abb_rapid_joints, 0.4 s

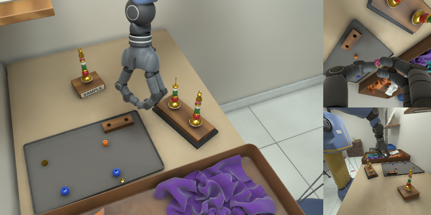R joints 107 53 -118 103 -54 17 -2, 786 -278 152, 8 38 -92, -83 54 15, 5, tips 0 -16 159, 15 14 160, -15 10 159. Torso joints 706. Base. Camera 807 324 820, -9 -66 -75, -99 13 1
MoveAbsJ [107.1,52.9,-118.0,103.2,-53.5,17.1,-2.5], vmax, fine, tool0;
g_MoveTo 4.8;
Set_thumb [0.0,-15.5,158.8];
Set_index [15.2,14.0,160.3];
Set_middle [-15.2,9.6,159.4];
Set_torso [705.7];
Set_base [0.0,0.0,0.0];

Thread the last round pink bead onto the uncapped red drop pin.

MoveAbsJ [113.2,60.6,-120.6,109.8,-59.4,21.5,-14.1], vmax, fine, tool0;
g_MoveTo 2.1;
Set_thumb [0.0,-13.6,157.8];
Set_index [15.2,11.2,159.2];
Set_middle [-15.2,9.3,159.5];
